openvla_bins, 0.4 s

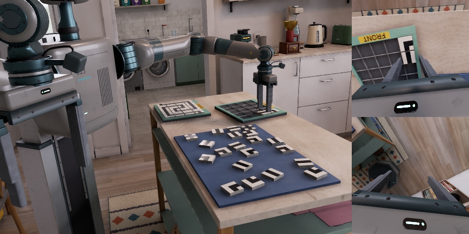R -209 102 540, 7 95 31, -45 31 -84, 128. L 425 -45 1522, 7 95 31, 33 27 -90, 60. Base. Camera 509, -7 -95 -31

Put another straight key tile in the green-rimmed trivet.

128 128 128 128 128 128 255 113 141 67 129 162 140 119 128 128 128
